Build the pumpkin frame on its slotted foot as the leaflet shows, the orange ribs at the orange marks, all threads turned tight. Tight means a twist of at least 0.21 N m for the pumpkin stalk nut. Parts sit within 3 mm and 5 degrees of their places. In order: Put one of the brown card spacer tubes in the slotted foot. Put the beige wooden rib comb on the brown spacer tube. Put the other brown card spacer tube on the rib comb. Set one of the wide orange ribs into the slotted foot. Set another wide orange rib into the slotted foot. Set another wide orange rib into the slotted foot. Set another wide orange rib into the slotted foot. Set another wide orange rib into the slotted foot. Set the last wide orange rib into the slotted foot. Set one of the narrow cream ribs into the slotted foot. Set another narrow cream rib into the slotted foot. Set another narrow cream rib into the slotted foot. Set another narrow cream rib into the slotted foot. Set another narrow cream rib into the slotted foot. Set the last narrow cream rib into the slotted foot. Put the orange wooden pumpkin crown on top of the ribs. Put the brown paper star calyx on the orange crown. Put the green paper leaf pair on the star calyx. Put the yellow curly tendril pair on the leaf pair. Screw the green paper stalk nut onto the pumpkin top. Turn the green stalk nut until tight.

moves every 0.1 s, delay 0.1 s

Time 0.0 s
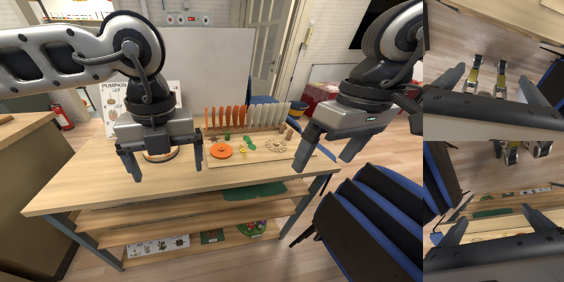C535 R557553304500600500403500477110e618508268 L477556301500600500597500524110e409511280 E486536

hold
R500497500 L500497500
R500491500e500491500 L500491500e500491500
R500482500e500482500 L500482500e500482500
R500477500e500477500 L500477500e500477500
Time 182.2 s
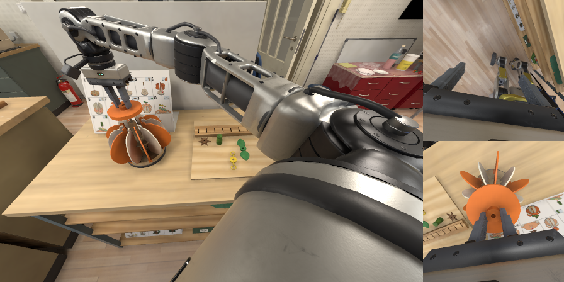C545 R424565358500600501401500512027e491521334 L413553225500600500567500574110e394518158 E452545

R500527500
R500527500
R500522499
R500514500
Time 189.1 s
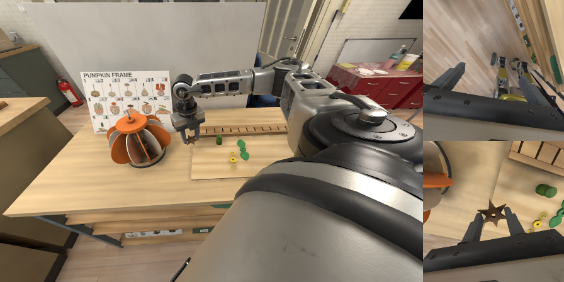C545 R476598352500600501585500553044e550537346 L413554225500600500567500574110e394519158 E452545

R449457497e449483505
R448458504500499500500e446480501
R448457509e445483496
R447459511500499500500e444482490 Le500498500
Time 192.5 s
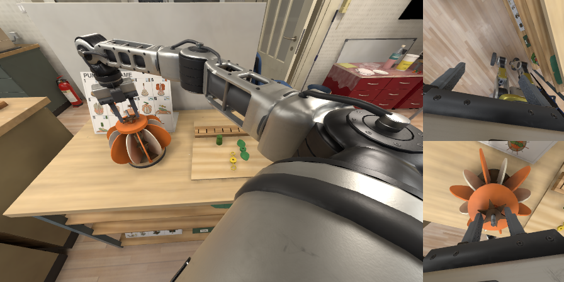C545 R424578358500600500584500555044e492528335 L413554225500600500567500574110e394519158 E452545

R500500500500500500511
hold
hold
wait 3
R501492500
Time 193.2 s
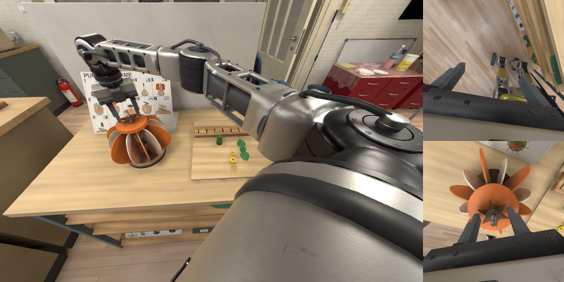C545 R424578358500600500584500555055e492528335 L413554225500600500567500574110e394519158 E452545

R503484499
R513485495
R524492490
R537502486500502500500
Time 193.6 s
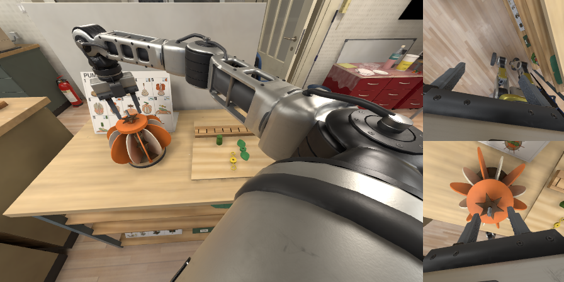C545 R428573357500600500584500555055e495526337 L413554225500600500567500574110e394519158 E452545

R546510483499504500500
R554517485499506500500
R559520489499508500500
R561521495499509500500
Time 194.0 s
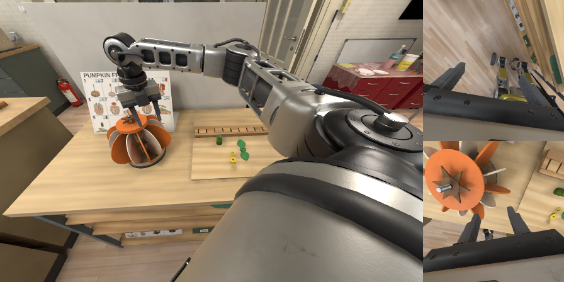C545 R448577350499600501587500549055e517529346 L413554225500600500567500574110e394519158 E452545

R562521500499510499493
R562522504499511499500
R561522506499511499500
R560521508500510500500
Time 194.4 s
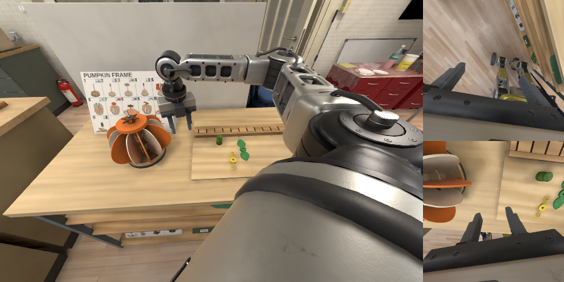C545 R475586351499600500594501535048e544533348 L413554225500600500567500574110e394519158 E452545

R560521509500510500500
R561521510499511499500
R560521510499510499500
R559522510500510500500
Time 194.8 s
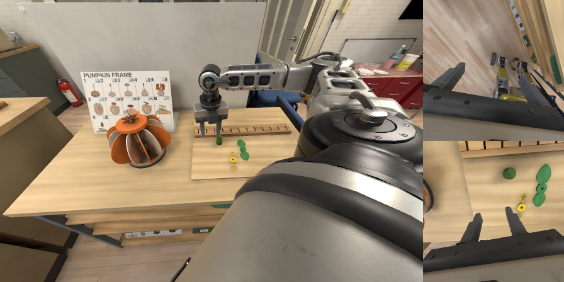C545 R501596355500600500598500520048e569533340 L413554225500600500567500574110e394519158 E452545

R559523510500509500500
R555524510500507499500
R549526509500505499500
R539526507500503500500
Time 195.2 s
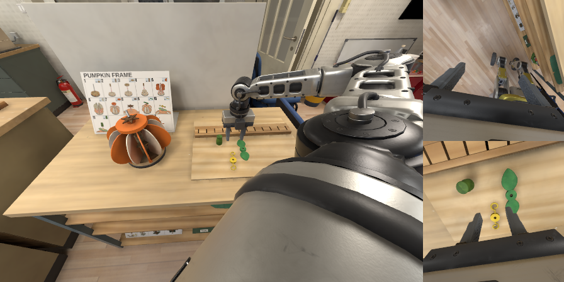C545 R526606359500600500600500508048e586529328 L413554225500600500567500574110e394519158 E452545

R528525505500502500500e509500492
R516520503
R506514501
R502508500
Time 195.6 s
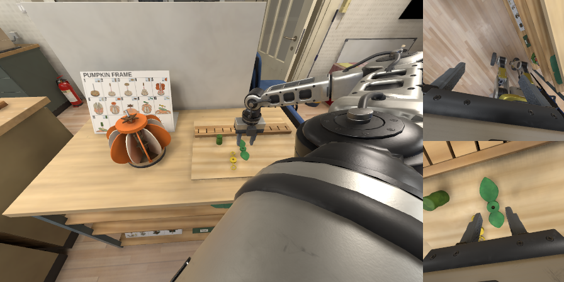C545 R537615361500600500600500505048e590528324 L413554225500600500567500574110e394519158 E452545

R500503500
hold
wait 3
R499500500
hold
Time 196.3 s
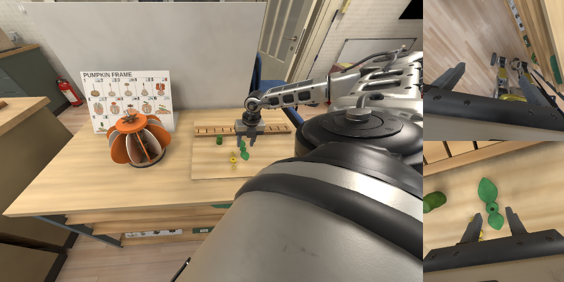C545 R537617361500600500600500505048e589528324 L413554225500600500567500574110e394519158 E452545

hold
hold
R499507501500498500500
R498515501500497500500
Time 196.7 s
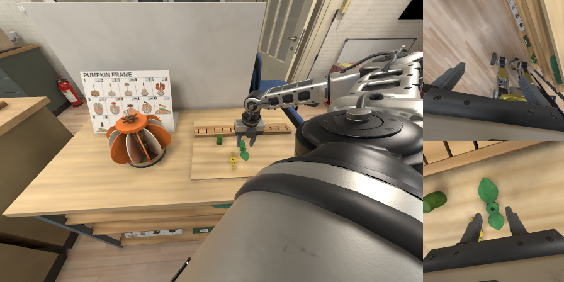C545 R537617361500600500600500505048e589528324 L413554225500600500567500574110e394519158 E452545

R499517500500498500500
R500513500
R500507500
hold
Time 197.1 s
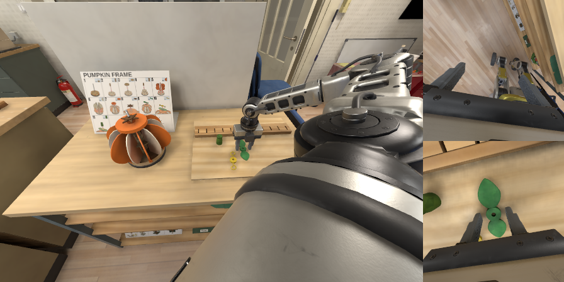C545 R536623361500600500600500508048e587530327 L413554225500600500567500574110e394519158 E452545

hold
hold
R500500500500500500460
R500500500500499500460
R500500500500499500460
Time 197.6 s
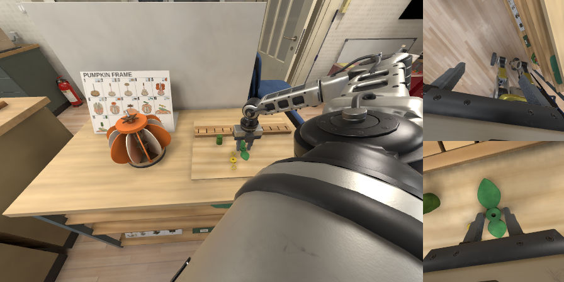C545 R536623361500600500600500508029e587530327 L413554225500600500567500574110e394519158 E452545

hold
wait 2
R499491500
R496480500
R485471500500499500500
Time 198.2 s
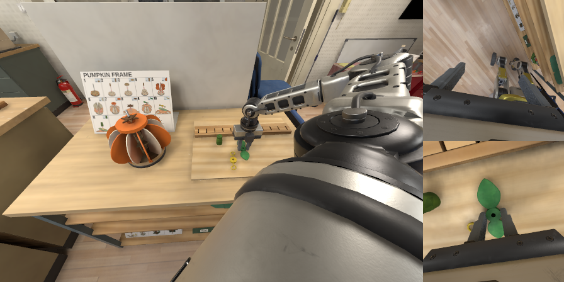C545 R536622361500600500600500509029e587529327 L413554225500600500567500574110e394519158 E452545

R471466499500497500500
R458464499500491500500
R450463499500485500500
R447463499500479500500
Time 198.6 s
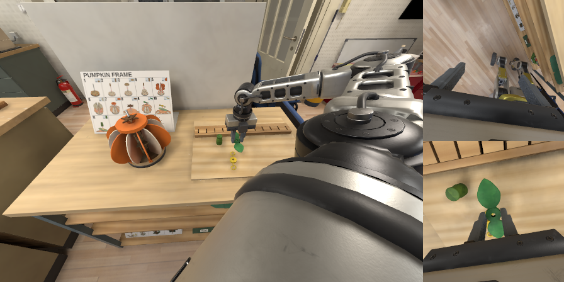C545 R524608361500600500599500515029e585530329 L413554225500600500567500574110e394519158 E452545

R446464498500474500500
R445465498500471500500e459501526
R445465499500470500500e455498524
R445466499500469500500e450495522
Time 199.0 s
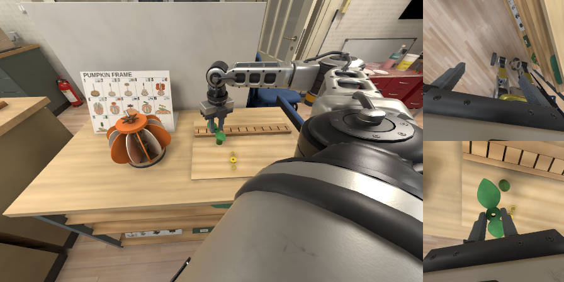C545 R501592360500600500586500550029e570533339 L413554225500600500567500574110e394519158 E452545

R445466498500469500500
R444466498500470500500
R444467498500470500500
R443469499500469500500
